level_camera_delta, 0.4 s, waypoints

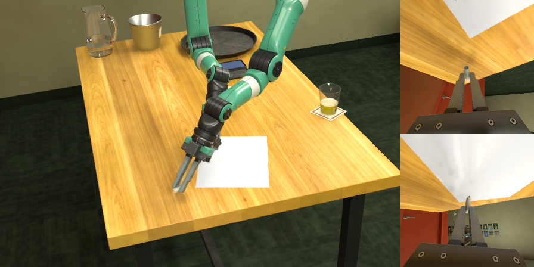R -16 933 1427, -11 58 -81, 96 -15 -24, 8. L -116 946 1248, -49 78 -39, 79 22 -57, 12. Base. Camera 994, -3 53 85, 100 6 0

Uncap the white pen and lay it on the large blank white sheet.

R525510522508496515492 L503530501490506477488 B500500500
